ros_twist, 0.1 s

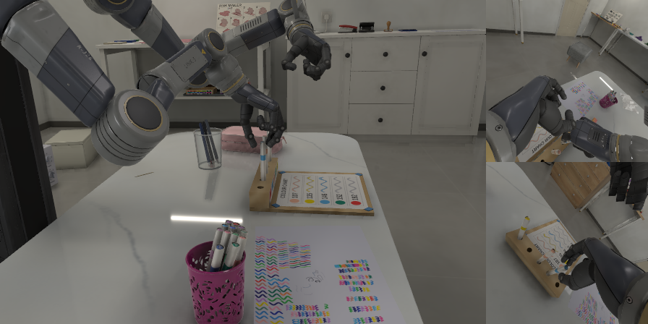R 444 132 141, 3 -4 -100, 94 34 1, 22, tips 15 29 124, 24 65 126, 6 65 126, -10 40 64, -21 39 58. L 527 152 290, -39 -72 -57, -91 39 13, 14, tips 17 -26 106, 17 -67 108, 7 -43 74, -10 -40 66, -21 -39 60. Base. Camera 550 -766 404, -16 93 -33, 99 15 -3

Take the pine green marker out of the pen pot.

right_twist: {linear: {x: 0.005, y: -0.037, z: 0.106}, angular: {x: 0.00, y: 0.01, z: -0.05}}
right_gripper: {position: 0.024}
right_thumb: {thumb_x: -0.004, thumb_y: -0.024, thumb_z: 0.000}
right_index: {index_x: 0.000, index_y: 0.020, index_z: 0.000}
right_middle: {middle_x: 0.000, middle_y: 0.020, middle_z: 0.000}
right_ring: {ring_x: 0.000, ring_y: -0.001, ring_z: 0.012}
right_little: {little_x: 0.000, little_y: 0.000, little_z: 0.000}
left_twist: {linear: {x: 0.000, y: 0.000, z: 0.000}, angular: {x: 0.00, y: 0.00, z: 0.00}}
left_gripper: {position: 0.014}
left_thumb: {thumb_x: 0.000, thumb_y: 0.000, thumb_z: 0.000}
left_index: {index_x: 0.000, index_y: 0.000, index_z: 0.000}
left_middle: {middle_x: 0.000, middle_y: 0.000, middle_z: 0.000}
left_ring: {ring_x: 0.000, ring_y: 0.000, ring_z: 0.000}
left_little: {little_x: 0.000, little_y: 0.000, little_z: 0.000}
cmd_vel: {linear: {x: 0.000, y: 0.000}, angular: {z: 0.00}}
